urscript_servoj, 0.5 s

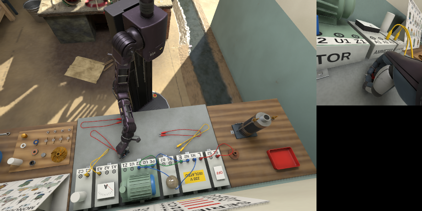R joints -8 12 26 86 -26 -50 85, 361 -476 -1, 37 -13 -92, 2 -99 15, 0, tips 14 32 90, 15 48 92, 5 36 62, -8 34 56, -18 33 50. Torso joints 787. Base. Camera 598 -461 1026, -31 33 -89, 68 73 3
servoj([-0.1345, 0.2074, 0.4474, 1.5032, -0.4601, -0.8728, 1.4907])
rq_move(255)
set_thumb([0.014, 0.032, 0.090])
set_index([0.015, 0.048, 0.092])
set_middle([0.005, 0.036, 0.062])
set_ring([-0.008, 0.034, 0.056])
set_little([-0.018, 0.033, 0.050])
set_torso([0.787])
set_base([0.000, 0.000, 0.0000])

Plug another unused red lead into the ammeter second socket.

servoj([-0.1334, 0.2074, 0.4475, 1.4995, -0.4610, -0.8707, 1.4921])
set_thumb([0.018, 0.054, 0.074])
set_index([0.021, 0.026, 0.074])
set_middle([0.005, 0.036, 0.059])
set_ring([-0.008, 0.034, 0.053])
set_little([-0.017, 0.033, 0.048])
